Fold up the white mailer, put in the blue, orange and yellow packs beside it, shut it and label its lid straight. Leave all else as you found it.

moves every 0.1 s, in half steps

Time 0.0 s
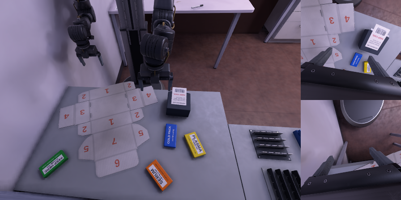C555 R401654429500600500600500497110e388611505 L501625352500600500600500497110e510588426

hold
R497490474494500500500 L500500515492500500500
R489476432485500500500 L501500539482500501500
R485464400482500501500 L502500560473500501500
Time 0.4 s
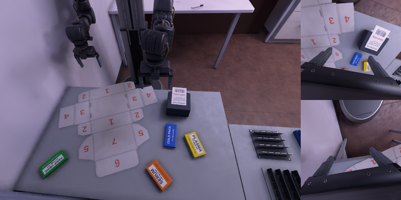C555 R399651421500600494600500497110e388611502 L501625357500600492600500497110e509592432

R484458390480500502500 L502498566471500500500
R486458390478500502500 L503498563471500500500
R484460390477500500500 L503500563471500502500
R483460388477500500500 L503500563469500502500
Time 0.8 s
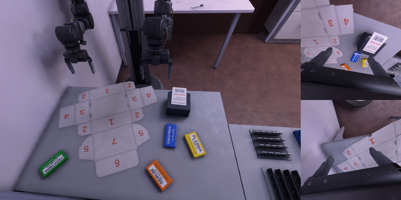C555 R396643398500598479600500497110e389612486 L501625370499596471600500497110e510604452

R484460392477500500500 L503500563471500500500
R484458390478500502500 L503498563471500500500
R484458392478500502500 L503498563471500502500
R490468418482500501500 L501498548478500502500
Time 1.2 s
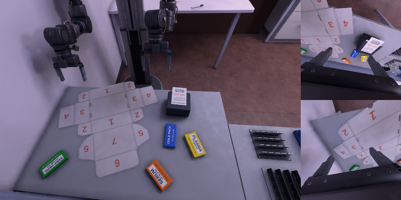C555 R393635377499594465600500497110e390609471 L502624383499588452600500497110e519610472

R495484460 L501500525
hold
hold
L498500499500500500500
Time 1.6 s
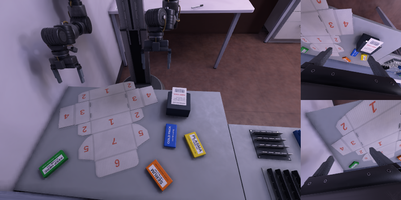C555 R393634374499593463600500497110e390609468 L502624385499587450600500497110e524611476

hold
hold
hold
hold
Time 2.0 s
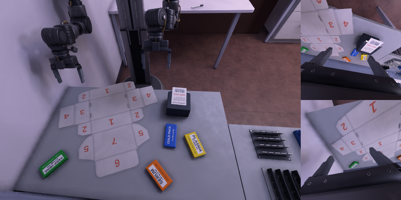C555 R393634374499593463600500497110e390609468 L502624384499587450600500497110e524611476

B500500503
B500500509
B501500519
B501500529
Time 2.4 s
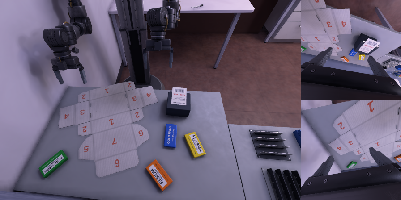C555 R397634372500593463600500501110e391609466 L506624386501587450600500501110e525611478

R504500499 L504500501 B501500538
R504500499 B502500546
L502500502 B502500555
B502500561
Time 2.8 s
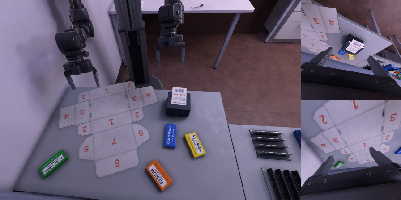C555 R418634363506593463599500515110e397609457 L523624393508587451599500515110e528611486

R502500500 B502500568
L502500502 B503500572
B503500577
R502498500 B503500580
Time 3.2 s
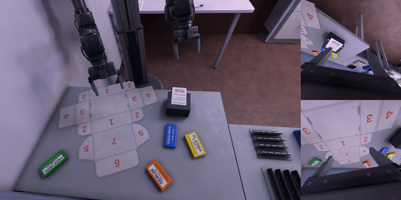C555 R450634357513593465593500536110e409609444 L547624409518587453593500536110e531611500

B503500582
B503500584
R500500500 B503500584
B503500581
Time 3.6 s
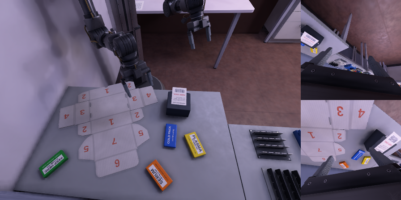C555 R488634358521593470582500558110e426609432 L568624433529587459582500558110e530611517

B503500579
B503500576
B502500571
B502500566
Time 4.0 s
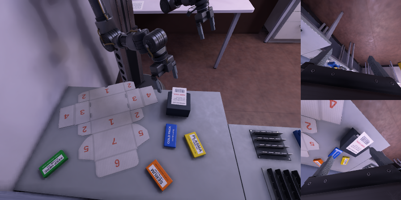C555 R520634367527593475567500574110e444609426 L582624457537587467567500574110e526611532

B502500560
B502500551
R498500499 L498500499 B502500543
B502500535
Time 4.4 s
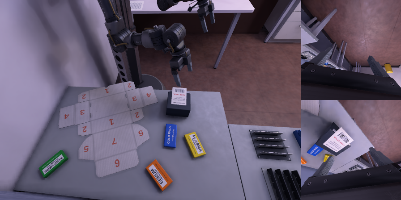C555 R539634377531593479555500583110e457609424 L588624475542587472555500583110e522611542

R496500499 B501500526
L500498497 B500500517
R496500499 B501500508
B505500501
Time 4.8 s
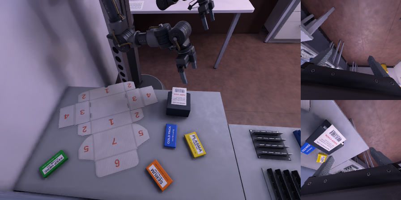C555 R544634380532593480552500586110e462609424 L589624480543586474552500586110e520611545

B513500499
L503502497 B523500499
B534500500
B543500501
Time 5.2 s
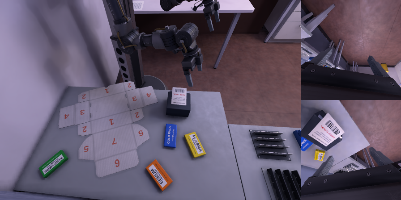C555 R553633374532593480552500585110e469609419 L598624474543586474552500585110e528611540

B551500501
B557500501
R501500499 B563500500
B567500500
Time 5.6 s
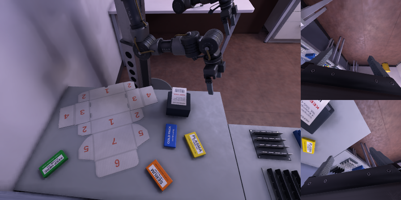C555 R575633361532593480552500586110e489609407 L619624461543586474552500585110e548611528

L501502499 B570500500
B569500500
B569500500
B566500500
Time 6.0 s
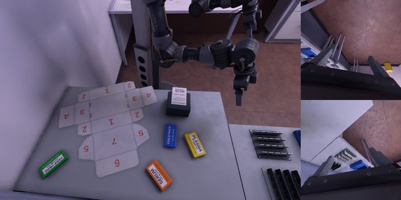C555 R600634346532593481552500586110e514609392 L645625446543587474552500586110e573611513

B562500500
B556500500
B550500500
B541500500
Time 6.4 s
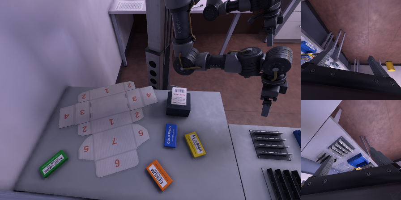C555 R620634333532593481552500586110e535609379 L665625433543587474552500586110e594611500

B532500500
B522500500
B512500500
B504500498
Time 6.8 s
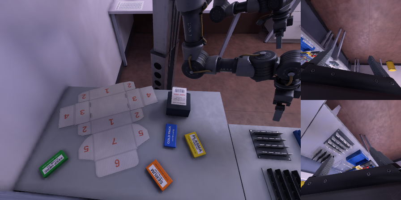C555 R628634329532593481552500586110e544609374 L672625429543587474552500586110e603611494

B500500494
B499500487
B499500480
B500500474
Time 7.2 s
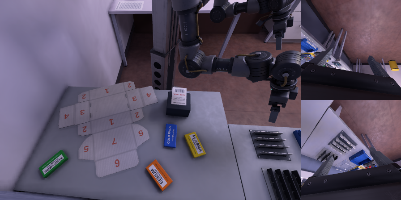C555 R622634327531593479555500583110e542609374 L670624425542587472555500583110e604611493

L500500497 B500500469
R499500499 B500500463
B500500457
B500500452
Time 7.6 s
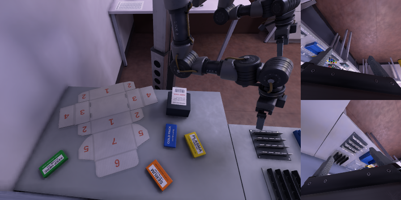C555 R607634318528593476564500576110e533609374 L666624410538587468564500576110e608611486

R498500499500502500500 B500500446
L500500497 B500500442
R498500499 B500500437
L498500499500502500500 B500500434
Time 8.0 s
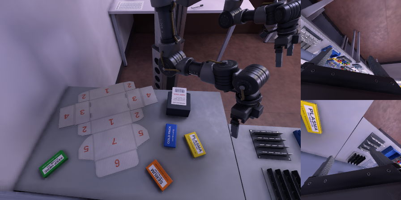C555 R582634309523593471577500563110e520609377 L657624389532587462577500564110e613611474

B500500429
B500500424
B500500422
B500500420
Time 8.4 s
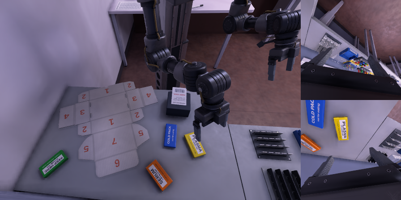C555 R549634304516593467590500544110e504609384 L640624365522587455590500544110e616611458

B500500418
L500500500 B500500415
R498500502 B500500414
B500500414
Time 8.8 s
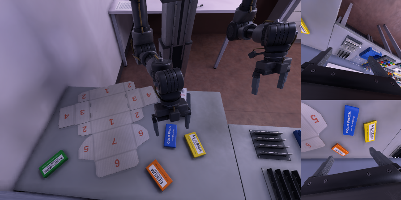C555 R512634307508593464598500521110e488609396 L615624344510587451598500521110e615611440

B500500413
L500498500 B500500411
B500500413
B500500415
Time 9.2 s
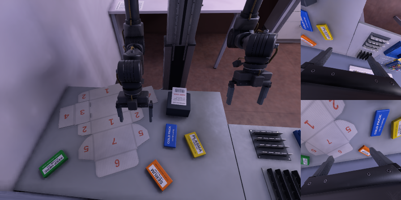C555 R476634320498593463600500495110e476609412 L585624329498587450600500495110e610611422

B500500415
B500500417
B500500420
B500500422
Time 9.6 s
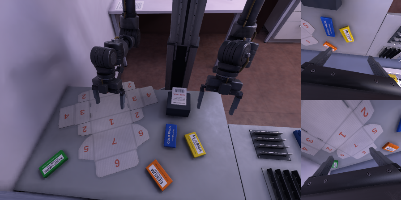C555 R446634340489593464596500471110e468609429 L554624322486587452596500471110e600611407

B500500425
B500500430
R502498499 B500500435
L503500500 B500500439
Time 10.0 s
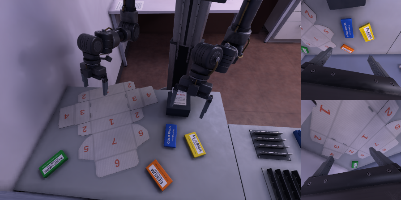C555 R425634362482593467588500452110e465609446 L527624323476587456588500452110e589611396

B500500442
B500500448
B500500454
R501500499 B500500459
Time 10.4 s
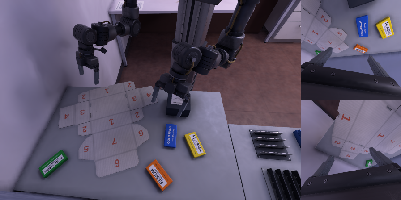C555 R413634381477593470580500440110e465609458 L508624327470587460580500440110e580611390

B500500464
B500500470
B500500477
L503500500 B500500484
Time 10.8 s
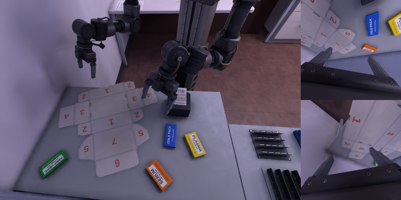C555 R408634392475593472574500433110e466609465 L498624330467587463574500433110e574611387

R501500498 L503500500500498500500 B500500490
hold
L501500498
hold
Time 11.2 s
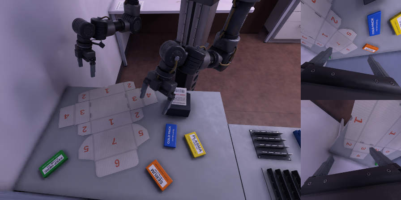C555 R407634393475593473574500432110e466609467 L497624331467587463574500433110e573611385

hold
R500500500
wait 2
R485482480478494522497 L482488505494510520500
R470462458457486543500 L463476511489518541495
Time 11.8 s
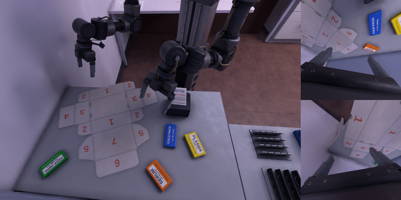C555 R406633392471590468574500433110e467609468 L496624331462585463573502431110e574611387

R472450452449478555500e564514534 L460466516486524549500
R480446455451472554493e560510526 L465464520484524545493e451494602
R488444453457460553500e530506530 L463464526485526543500e493496539
R499442448461450551496e492502540 L464462524485530543497e541504486
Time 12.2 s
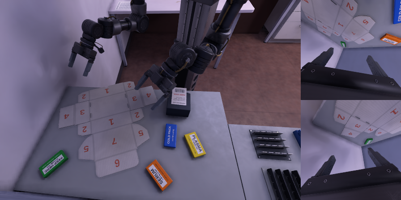C555 R401623383453560435585510448100e477611473 L488617335432564464557515419103e569611404

R520446446470440548500e449498550 L465460527487536544500e541504482
R536458454484432542500 L469458535486540542497
R544470467495426540500 L472458549487546534500
R546482478504424537497 L475466555486550524497
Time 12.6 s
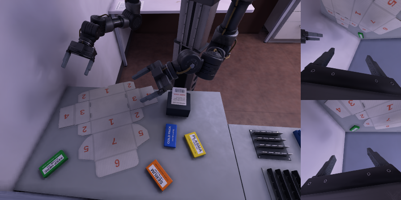C555 R407613373473538412594532485096e463610482 L481609342410539481528520406097e577612399

R549494485511424537500 L480472554483552515500
R551500489514424536500 L486480553483554508500e535492398
R551504496516424537500 L493486553480556501500e543482375
R548506504516424537497 L499490552478556497497e541472361
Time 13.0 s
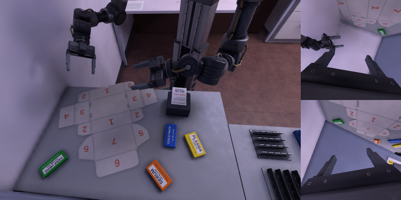C555 R417613370509544410577554534093e439601484 L478604353406532511491508401094e584610380

R543510512516426537500 L501494552477554494500e528462362
R537510517516426537500e394422472 L504498551477554492497e512452364
R532510521516426537500e384400472 L506498548473554489500e497442368
R525512527516426537497e387386467 L507498543472552491500e483436375
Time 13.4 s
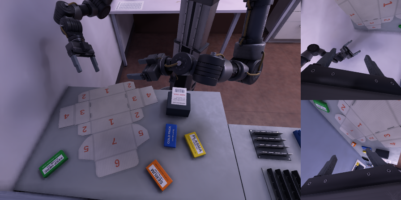C555 R425615373538558428534563569090e419586478 L479603364417541538456494411088e587602354

R520512528515426539500e400382455 L507496543472552491500e467432384
R513510528514426541497e418382442 L507496543472552491493e452428393
R502506523510428543500e435382432 L505490547470550492500e435422403
R493502517507428543497e448382427 L500482550468550490495e416416414
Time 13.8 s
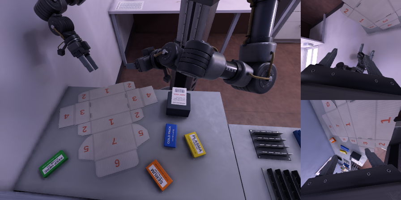C555 R428617378548576456478559578084e402563468 L480602373437554555427482434081e579588333

R485500512504428544500e463382422 L496482553465546488500e398412426
R479502510504430544496e477388419 L495488550464542485495e386406440
R472502510507430543500e492392415 L497498544459538482500e377398453
R466500511511430544495e507398411 L497504537456532480495e370394470
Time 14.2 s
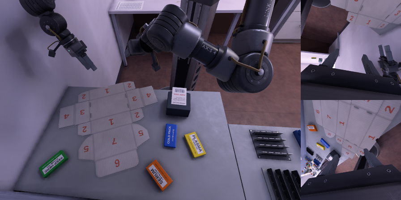C555 R424617380538590481428542556077e397541452 L479599383460573555409477464071e557570320

R455498513517430543500e521400401 L493510532452526478500e359388492
R444496515524430540492e537406395 L492514526452520475494e353382514
R430492518534432532500e560414382 L485518522449512475500e349376538
R415486522543434526490e584436371 L480522515448504477495e351374564
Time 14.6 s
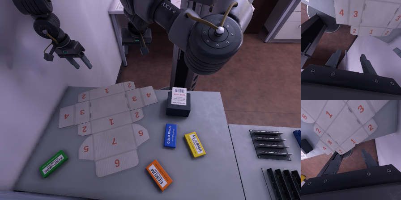C555 R413616382515598509402514516064e404522431 L477602389480593531402484485060e528546322

R402480513533448515500e583468392 L472524517453494480500e366392581
R397478496516462501494 L464524521460488485493e384412598
R403480473487466491500 L452526535471482490500e400428606
R422484455457464485500 L440528549481476497500e419436602
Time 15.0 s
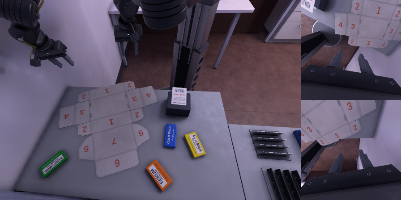C555 R393612381506597523401509487048e416518416 L470607393490599503402491481048e504528340

R448488460453472488500 L449522543490478501500e446456580
R477494480471486493500 L474510524e475482541
Le496496509
L506500494
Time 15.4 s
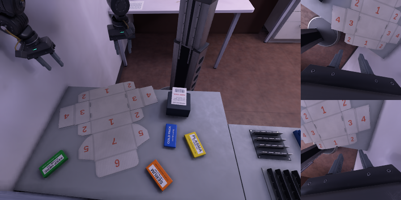C555 R386610377510599503405511472048e409516424 L463610399491599496404490472048e496522351

hold
hold
hold
R494502508 L496498507
